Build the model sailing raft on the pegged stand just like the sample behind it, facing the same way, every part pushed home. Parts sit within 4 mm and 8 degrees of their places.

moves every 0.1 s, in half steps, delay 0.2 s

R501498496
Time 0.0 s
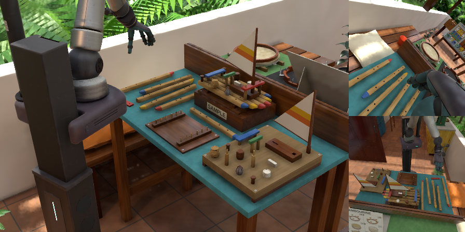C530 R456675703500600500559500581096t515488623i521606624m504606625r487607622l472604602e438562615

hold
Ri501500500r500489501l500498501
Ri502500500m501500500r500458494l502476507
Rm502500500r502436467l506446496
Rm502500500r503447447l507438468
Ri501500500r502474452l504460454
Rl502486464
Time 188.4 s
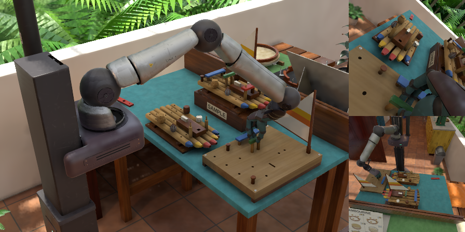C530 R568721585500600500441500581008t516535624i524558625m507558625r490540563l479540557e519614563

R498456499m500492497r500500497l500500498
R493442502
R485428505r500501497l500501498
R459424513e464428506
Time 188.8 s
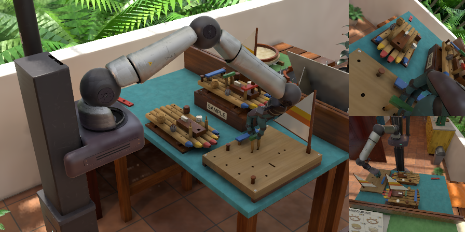C530 R568716585500600500441500581008t515535624i524558625m506558625r490540559l479540554e519611563

R421430527e445410517
R385448544t502515495r499501499l500501498e429406526
R359468557e420412534
R349486568499498502500e420426535
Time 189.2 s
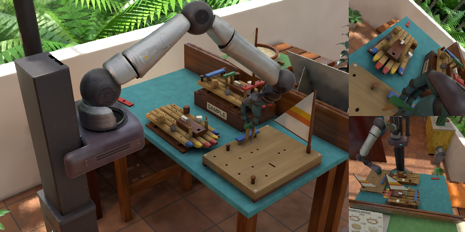C530 R561705587500600500441500581008t515535624i524558625m507558625r490541557l479541552e513600565

R348494576r500502499
R353498588
R358498597500498500500
R366498606500496500500
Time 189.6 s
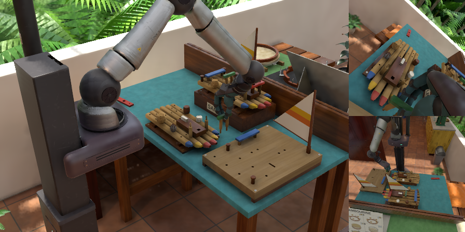C530 R534702601500600500441500580008t516535624i524558625m507558625r490543556l478542551e497584572

R375498615
R385498623
R393498630
R403504631500498500500
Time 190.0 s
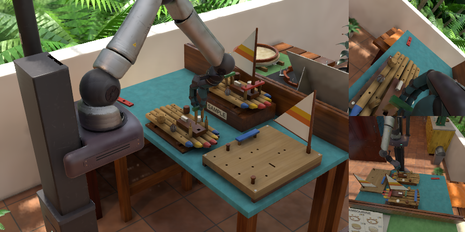C530 R515702617500600500439500579008t516535624i524558625m507558625r490543556l478542551e488580577

R415516629
R433534606e481538548
R456554571e503546541
R476558538e515546531
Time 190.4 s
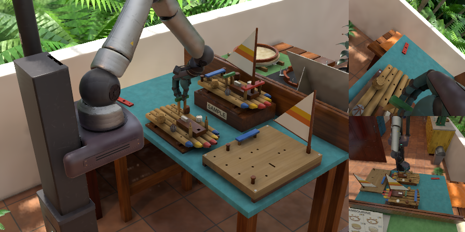C530 R499704641500600499438501579008t516535624i524558625m507558625r490543556l478542551e477583587

R490552516e517538523
R496534505e512526515
R499518497
hold
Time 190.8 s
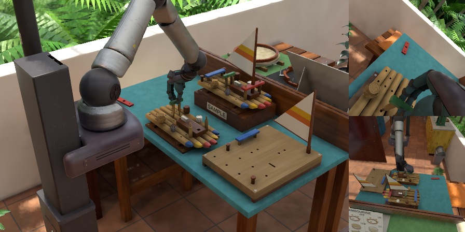C530 R496713646500600499439500579008t516535624i524558625m507558625r490543556l478542551e479589591

R499502496502500501500
hold
hold
R501500498503502499500
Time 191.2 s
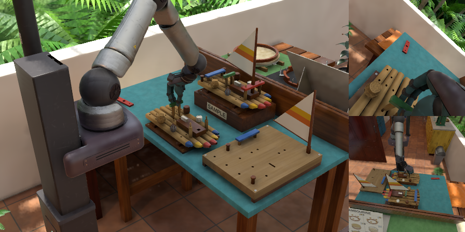C530 R496714646500600500439500579008t516535624i524558625m507558625r490543556l478542551e480590592

R501504496503504497500
R501504496
R499504496
R499506497
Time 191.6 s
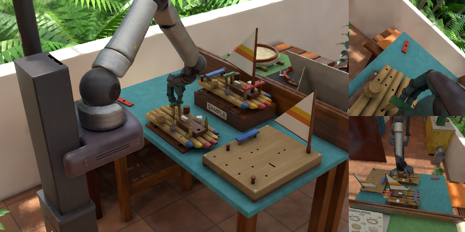C530 R496715646501600501440500580008t516535624i524558625m507558625r490543556l478542551e480590591

R499508497
R499510497
R501510498
R501508498
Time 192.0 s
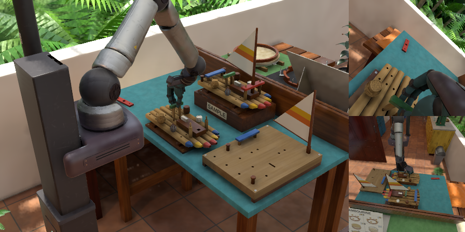C530 R496716646501600501440500580008t516535624i524558625m507558625r490543556l478542551e481590592

hold
hold
hold
hold
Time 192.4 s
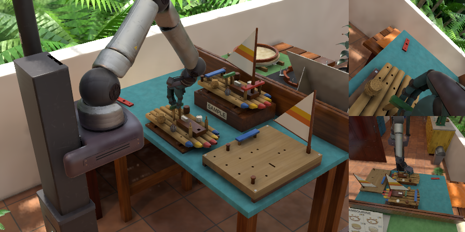C530 R496717646501600501440500580008t516535624i524558625m507558625r490543556l478542551e481591592

R496504499496500499500
R496506499495500496500
R499506496500500500500
R503508492507500505500
R502508494503500503500
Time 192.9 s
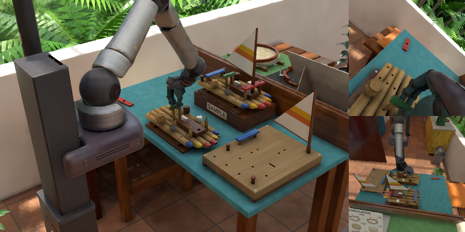C530 R496718646502600500440501580008t516535624i524558625m507558625r490543556l478542551e480592593

R498508499496500499500
R499508497498500499500
R502510494504500501500
R502510494502500501500
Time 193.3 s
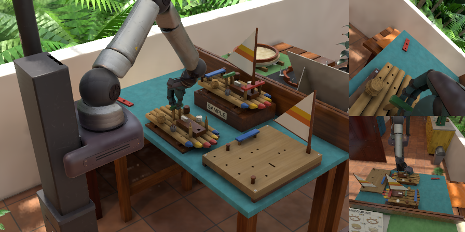C530 R496718646501600501440500580008t516535624i524558625m507558625r490543556l478542551e481592593

R499510497497500497500
R499508497498500499500
R499508496504500501500
R499508496502500501500
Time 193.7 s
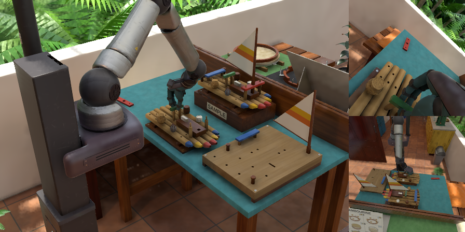C530 R496719646501600501440500580008t516535624i524558625m507558625r490543556l478542551e481593593

R499508497497500497500
R499510497498500499500t503515495i498493498
R500510494503500503500
R502510494
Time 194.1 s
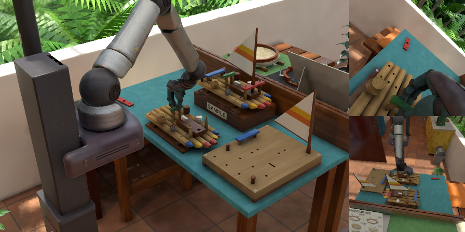C530 R496720646501600501440499580008t516535624i524558625m507558625r490543556l478542551e482593593

R501508496500500500500
hold
hold
hold
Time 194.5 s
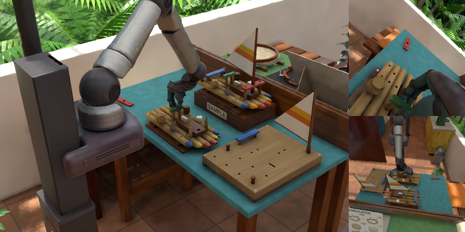C530 R496721646500600502440499580008t517535624i523558625m507557625r490543556l478542551e483594593

hold
R499504497t501508498i499496499m499496498
R499502497t499500500i500499500m500499500
Rt500498500i500502500m500502500
R499500497t500496500i500504500m500505500
R499498496t500490500i500512500m500513500r500499502l500499501
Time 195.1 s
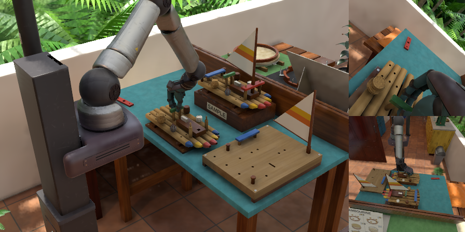C530 R496721646501600501440499580010t516533624i523558625m506558625r490543556l478542551e482594593

R499494496t499487500i500512500m500513500r500497503l501498505
R501486496t499492500r500499505l500499504
R503476497r500499503l501498504
R518464491r500500502l500499505
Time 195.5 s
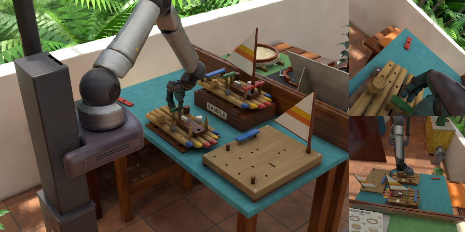C530 R496721646501600501440500580032t516523624i523570625m507570625r490541558l478540553e482594593

R539458484r500501504
R578466472r500500504l500501503
R611480461l501500502
R634492449
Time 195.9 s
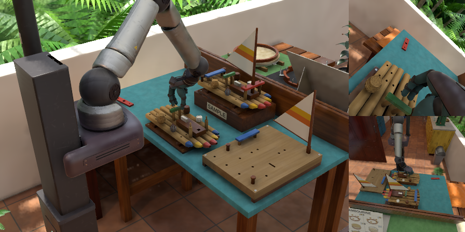C530 R500716645501600501440500580035t515522624i523572625m507572625r490541563l478539559e482591592

R644498438r500499501e571538472
R646498428499502502500r500499501
R645498417
R640498409r500500501
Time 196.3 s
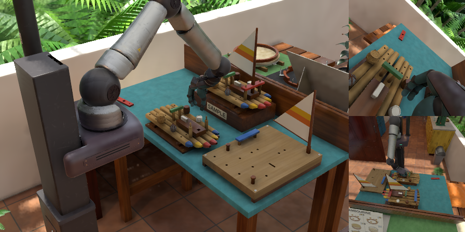C530 R521714637501600501440499580035t515522624i523572625m507572625r490541565l479539560e490595588

R634500401
R624500393
R618502387498502499500
R603514388e564546444
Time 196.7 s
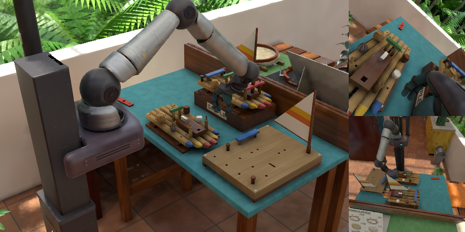C530 R547714620500600501441499580035t515522624i523572625m507572625r490540566l479539560e504603580

R586530399
R557548427
R532560456
R514556479
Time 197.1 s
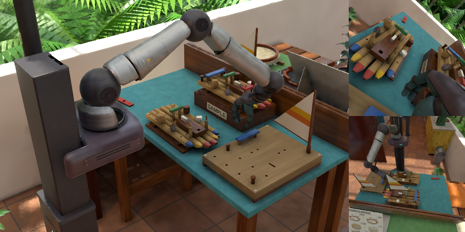C530 R561717605500600500441500581035t515522624i523572625m507572625r490540566l479539560e512609573

R503544492
R499526497
hold
hold
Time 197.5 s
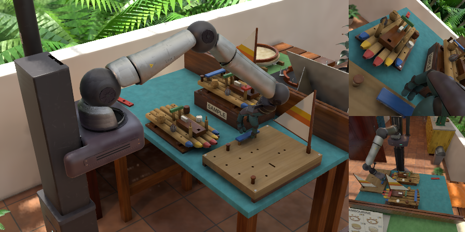C530 R564726602500600500441500581035t515522624i523572625m507572625r490540566l479539560e517617571

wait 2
Rt500505500i500496500m500496500
hold
Ri500496500m500496500
Rt500504500i500496500m500496500
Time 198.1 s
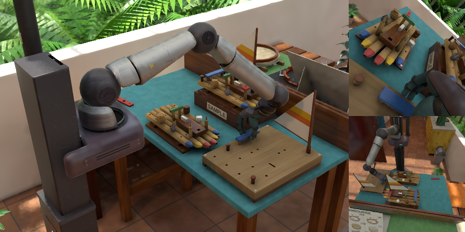C530 R563727602500600500441500581032t515524624i523570625m507570625r490540566l479539560e517618571

Rt500504500i500496500m500496500
Ri500496500m500496500
Rt499501500i500496500m500496500
Rt500502500i500499500m499500500
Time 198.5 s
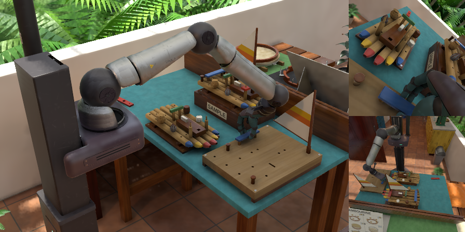C530 R563727602500600500441500581023t516528624i523566625m507566625r490540566l479539560e517618571

Rt500508498i500498499m500498499r500500499l500501498
Rt501514496i500496498m500496498r500500497l501500497
R501494498t501515496i499494498m500494498
R501484498i499493498m499493497r500500497l501500497
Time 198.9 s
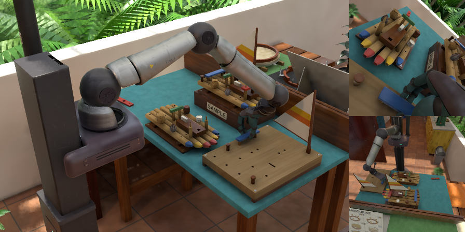C530 R563727602500600500441500581021t515529624i524565625m506565625r490540566l479539559e517618571

R499470497r500500497
R498456499l500500497
R496442501r500500497l500500498
R494426504
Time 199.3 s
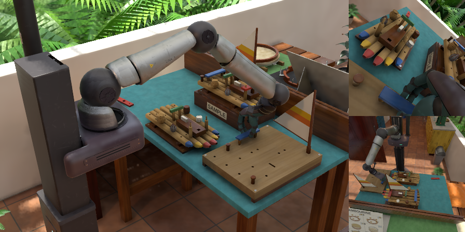C530 R564725602500600500441500581019t515530624i523564625m506565625r490540562l479539556e516617571

R480414521m500494498r500500497l500501498
R460406547e456426516
R434416579
R413442603r499501498l500501499
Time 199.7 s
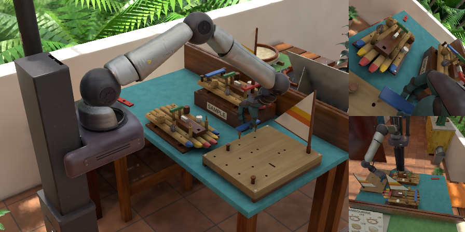C530 R563714603500600500441500581019t515530624i523564625m506564625r490540559l479539554e513609571

R398468617
R389486624
R381494622r500502499l500501499
R374496617e433474546
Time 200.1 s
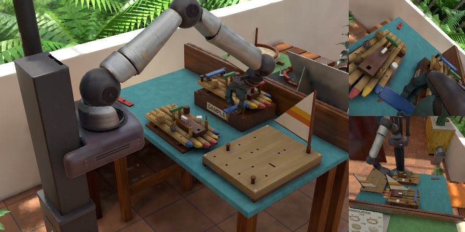C530 R549703620500600500441500581019t515530624i523564625m506565625r490541557l478541552e500597580

R369498609
R362498602
R359498595
R354496589
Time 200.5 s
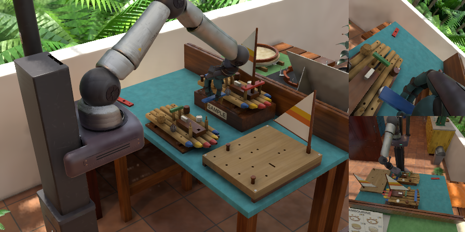C530 R531703637500600500441500581019t515530624i523564625m506565625r490542556l478542551e492593586

R351498581
R348502576
R356520566
R373546555e457518532
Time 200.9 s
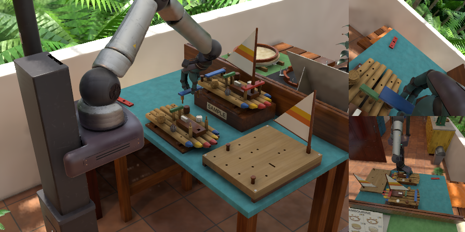C530 R508703653500600500441500581019t515530624i523564625m506565625r490542556l478542551e479589592

R403566540
R441576524
R471570511
R487556502
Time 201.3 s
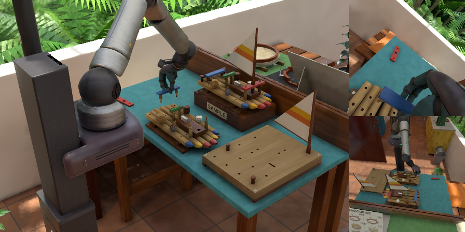C530 R485711664500600500441500581019t515530624i523564625m506565625r490542556l478542551e470593598

R494536498
hold
R499506497
hold
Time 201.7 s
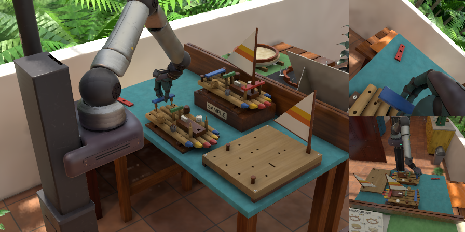C530 R483719665500600500441500581019t515530624i523564625m506565625r490542556l478542551e472597600

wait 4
R501498496
hold
hold
R503500492504500501500
R503504491505498504500
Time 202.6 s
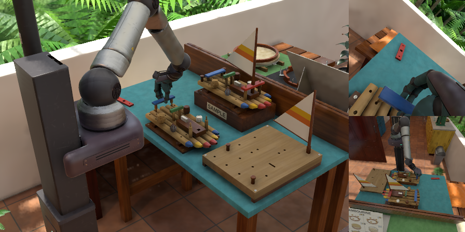C530 R483720665500600500441500581019t515530624i523564625m506565625r490542556l478542551e472598601

R503506491
hold
R499506497
R499508497
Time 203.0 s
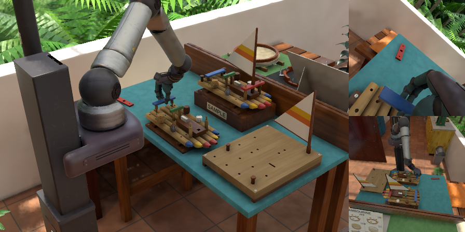C530 R483721664499600502441498581019t515530624i523564625m506565625r490542556l478542551e474598600

R499510497
R499510496
hold
hold
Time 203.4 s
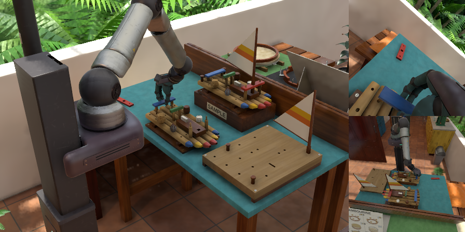C530 R483722664498600502441497580019t515530624i523564625m506565625r490542556l478542551e475600600

hold
R501498498
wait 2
R499506496
R499514496
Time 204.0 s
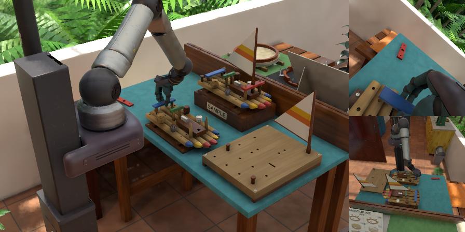C530 R483723664498600502441497580019t515530624i523564625m506565625r490542556l478542551e475600601

R499520496
R501520496
R501514496
hold
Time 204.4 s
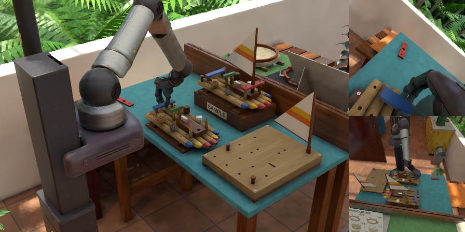C530 R483726664498600502441497580019t515530624i523564625m506565625r490542556l478542551e475602601

hold
hold
Rt500507498i499496499m500497499
Rt500499500i500499500m500499500
Rt500498500i500502500m500502500
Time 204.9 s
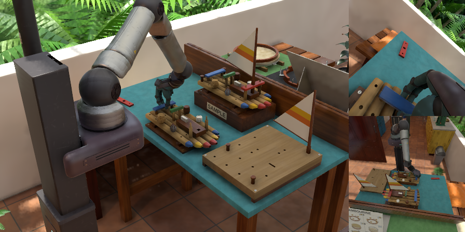C530 R483727664498600502441497580020t515530624i523565625m506565625r490542556l478542551e476603602

Rt500496500i500504500m500504500
Rt500496500i500505500m500505500
hold
R499496497t500497500r500500503l501498502
